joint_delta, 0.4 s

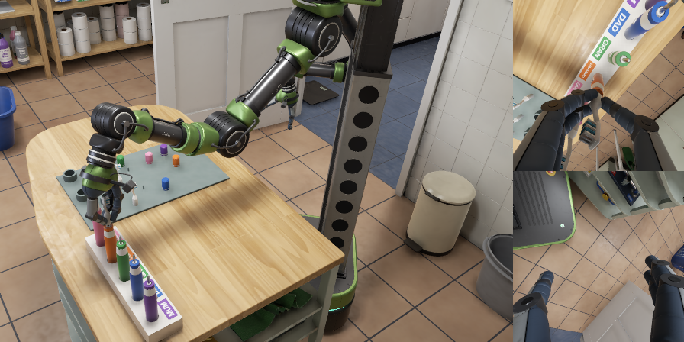R joints -1 -48 138 0 -109 0, 184 -219 760, 37 0 -93, 93 0 37, 126, tips 0 -75 146, 12 74 147, -12 74 147. L joints 48 47 75 -16 -86 -158, 509 740 1003, -1 -1 -100, 28 96 -1, 3, tips 0 10 145, 12 -10 146, -12 -10 146. Torso joints 566. Base. Camera 103 1579 1806, 6 -80 -59, -99 -12 6

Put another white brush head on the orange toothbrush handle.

R500500501500499500500i500500500m500500500 L500497499500504501504t500502500i500497500m500498500 B500500500
